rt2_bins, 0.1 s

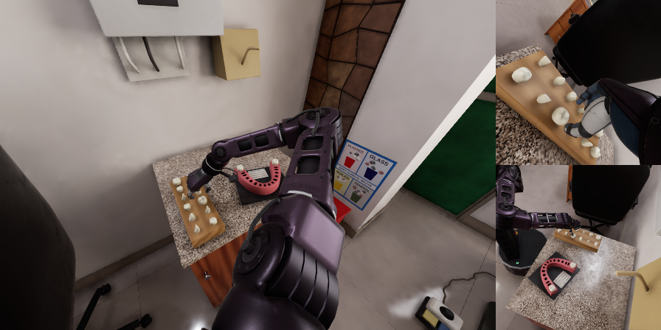R 382 -385 94, 22 -16 -96, 59 81 0, 26, tips 12 13 104, 13 66 105, 5 37 62, -8 34 56, -18 33 50. Base. Head -69 39. Camera 81 -83 542, 28 -72 -63, -93 -37 0

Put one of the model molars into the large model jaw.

0 128 127 121 128 128 128 173 128 128 128 128 128 128 128 128 128 128 128 128 128 128 128 128 128 128 128 128
